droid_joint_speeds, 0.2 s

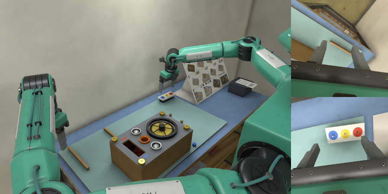R joints 104 34 -113 75 -81 71 40, 744 -258 102, 16 0 -99, -3 -100 0, 95. L joints 110 63 -100 88 99 -99 -42, 602 463 222, 0 -1 -100, 92 40 0, 56. Torso joints 546. Base. Camera 15 618 716, 62 -59 -51, -69 -72 0

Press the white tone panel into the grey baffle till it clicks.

[-0.10, 0.02, -0.03, -0.13, -0.06, -0.10, 0.00, 0.13, 0.00, 0.00, 0.00, 0.00, 0.00, 0.00, 0.00, 0.49, 0.000, 0.000, 0.000, 0.00]
